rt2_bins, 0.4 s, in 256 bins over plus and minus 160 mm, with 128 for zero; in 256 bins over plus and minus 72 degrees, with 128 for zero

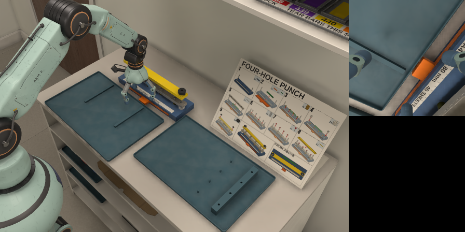R 561 82 67, -4 -1 -100, 100 1 -4, 100, tips 0 -58 147, 50 29 146, -50 29 147. Base. Camera -128 -815 1125, 49 48 -73, 70 -71 0

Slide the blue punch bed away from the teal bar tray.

0 127 129 120 128 128 128 76 128 128 128 128 128 128 128 128 128 128 128 128
